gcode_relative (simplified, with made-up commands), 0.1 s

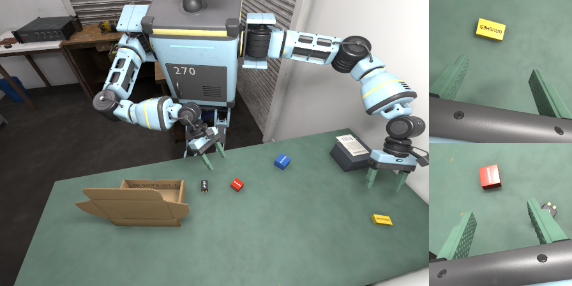R 427 131 113, 31 49 -81, 85 -53 0, 66. L 456 711 109, 48 0 -88, 0 -100 0, 78. Base. Camera 875 196 701, -67 -11 -73, -14 99 -1

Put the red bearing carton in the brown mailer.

M100 (base) -1.8 8.5 -0.4
